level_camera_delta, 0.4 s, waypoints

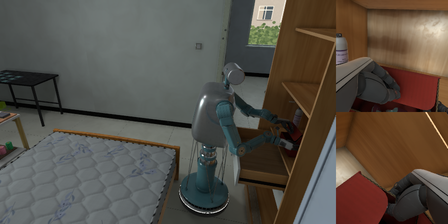R 953 871 1266, 99 14 2, 2 -2 -100, 0, tips 16 38 124, 23 51 125, 5 51 125. L 924 817 1367, 40 65 -65, -90 15 -40, 0, tips 15 -43 125, 21 -54 125, 4 -49 124. Base. Camera 1118, 1 44 90, 100 -1 0

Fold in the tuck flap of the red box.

R500501500500500500500t503519493i497489495m500493497 L492484501500500500500t500496499i500503499m500501500 B500500500
